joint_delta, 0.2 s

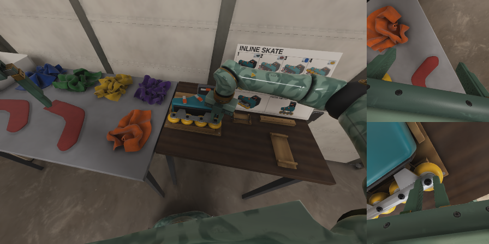R joints 84 44 -84 105 -136 107 65, 483 -207 879, 0 -1 -100, -63 -78 1, 19. L joints 146 66 -116 118 155 -120 117, 398 320 1108, 0 0 -100, -45 89 0, 110. Torso joints 289. Base. Camera 160 -12 1316, 60 -10 -80, -16 -99 0

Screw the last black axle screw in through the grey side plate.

R537502452500538461229500 L500500500500500500500500 B500500500
